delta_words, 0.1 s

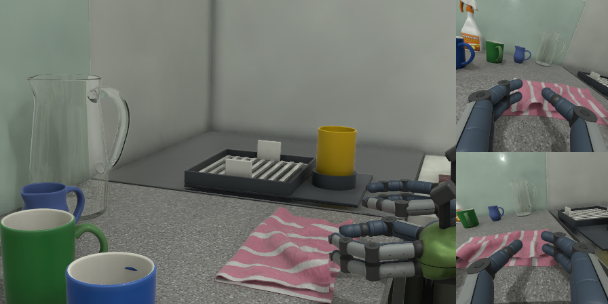R 232 259 911, -94 8 32, 32 1 95, 30, tips 0 -24 145, 12 23 146, -12 23 147. L 153 258 721, -91 8 41, 40 -13 91, 30, tips 0 24 145, 12 -23 146, -12 -23 146. Base. Camera 323, 1 21 98, 100 -3 0

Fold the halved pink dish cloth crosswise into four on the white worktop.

R right 3 up 5 near 5 tipnear 10 ccw 4 tipright 8 close 1t500501500i500499501m500500500 L left 9 up 2 away 49 tipaway 11 cw 9 tipright 11 open 1t500500500i500500500m500500500 B500500500
